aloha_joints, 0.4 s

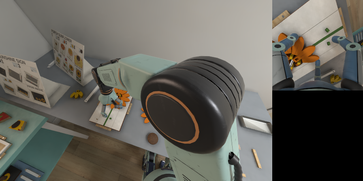R joints -58 29 91 1 60 -62, 219 457 43, -22 1 -97, -49 86 12, 104, tips 0 -66 147, 45 26 147, -54 32 146. Torso joints 117. Base. Camera 58 233 574, 53 18 -83, 32 -95 0
[-1.019, 0.512, 1.580, 0.016, 1.051, -1.086, 0.73, 0.000, -0.066, 0.147, 0.045, 0.026, 0.147, -0.054, 0.032, 0.146, 0.117, 0.000, 0.000, 0.000]

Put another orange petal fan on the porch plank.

[-1.019, 0.515, 1.583, 0.016, 1.046, -1.086, 0.63, 0.000, -0.059, 0.148, 0.045, 0.026, 0.147, -0.049, 0.024, 0.147, 0.117, 0.000, 0.000, 0.000]
